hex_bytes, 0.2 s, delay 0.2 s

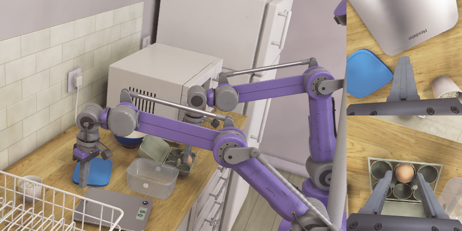R 154 808 1415, 0 100 0, -23 0 -97, 50. L -187 808 1170, -6 100 4, -51 0 -86, 0. Camera 1771, 5 42 91, 99 -12 0

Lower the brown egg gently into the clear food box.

8008008007FF80080E60D800800800800800800FFF
